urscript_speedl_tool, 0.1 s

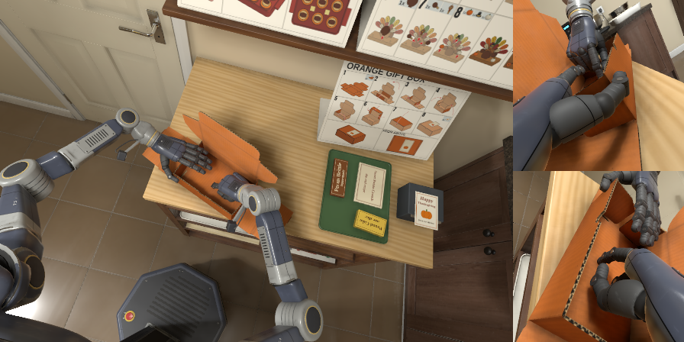R 5 954 271, 6 100 6, -78 0 63, 0, tips 33 78 94, 28 110 121, 5 40 64, -10 38 58, -22 37 54. L -151 960 359, 39 88 -28, -84 46 29, 61, tips 77 -72 84, 26 -143 97, 4 -153 102, -17 -144 98, -41 -122 86. Base. Camera 1876, 9 93 35, 100 -9 0

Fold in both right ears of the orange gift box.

speedl(in_tool([0.000, 0.000, 0.000, 0.00, 0.00, 0.00]), a=5) # right
rq_move(255) # right
set_thumb([0.000, 0.000, 0.000]) # right
set_index([0.010, 0.008, -0.001]) # right
set_middle([0.000, 0.000, 0.000]) # right
set_ring([0.000, 0.000, 0.000]) # right
set_little([0.000, 0.000, 0.000]) # right
speedl(in_tool([-0.034, 0.000, 0.030, 0.08, -0.39, 0.21]), a=5) # left
rq_move(84) # left
set_thumb([0.108, 0.142, 0.046]) # left
set_index([0.000, 0.000, 0.000]) # left
set_middle([0.000, 0.000, 0.000]) # left
set_ring([0.000, 0.000, 0.000]) # left
set_little([0.024, -0.026, -0.020]) # left
set_base([0.000, 0.000, 0.00])
